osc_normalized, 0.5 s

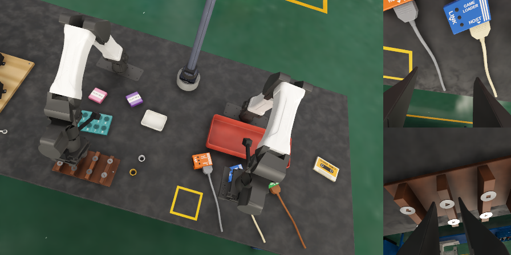R 478 -239 43, 35 3 -94, -6 100 1, 30. L 397 295 131, 10 1 -99, -6 100 0, 75. Camera 643 97 893, -44 0 -90, -33 93 15

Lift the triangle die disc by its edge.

[0.000, 0.000, -0.011, -0.001, 0.006, 0.000, 0.44, 0.000, 0.000, 0.000, 0.000, 0.000, 0.000, -1.00]
